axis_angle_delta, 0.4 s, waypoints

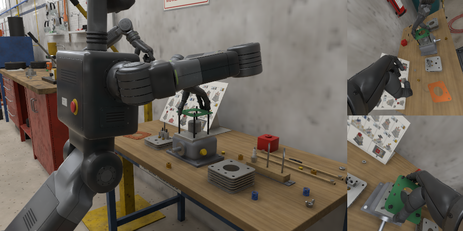R 423 9 952, 1 6 -100, 100 -1 1, 96, tips 15 -21 118, 21 107 124, 4 105 125, -12 106 121, -28 99 105. L 410 364 1114, 0 0 -100, -50 87 0, 21, tips 17 -22 106, 17 -72 107, 6 -44 74, -10 -41 66, -22 -39 60. Base. Camera -352 -892 1233, 58 78 -24, 80 -60 -1

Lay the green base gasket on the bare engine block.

right position: 0.0 0.0 -5.2; thumb: -0.1 0.6 0.2; index: 0.0 -0.6 0.2; middle: 0.0 -0.2 0.0; ring: 0.0 -0.4 0.1; little: 0.0 0.2 -0.1
left position: 0.0 0.0 0.0; gripper: 2.1; thumb: 0.0 0.0 0.0; middle: 0.0 0.0 -0.1; ring: 0.0 0.0 0.0; little: 0.1 0.0 -0.1
base: 0.0 0.0 0.0
